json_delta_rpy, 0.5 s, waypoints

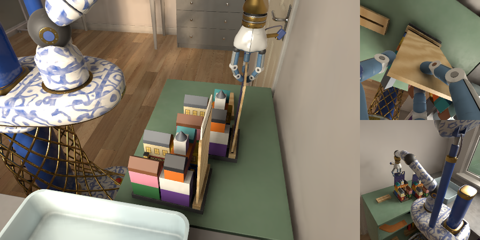R 621 -31 265, 0 -3 -100, -15 -99 3, 27, tips 0 -47 146, 8 4 147, -8 4 146. Base. Camera 487 -688 649, -7 76 -65, 100 8 -1

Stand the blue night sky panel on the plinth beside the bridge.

{"arm": {"position": {"x": -0.1, "y": 0.0, "z": -4.1}, "grip": 0.17, "thumb": {"thumb_x": 0.0, "thumb_y": 6.5, "thumb_z": -0.9}, "index": {"index_x": -17.8, "index_y": -5.1, "index_z": -10.2}, "middle": {"middle_x": 17.8, "middle_y": -4.1, "middle_z": -10.0}}}
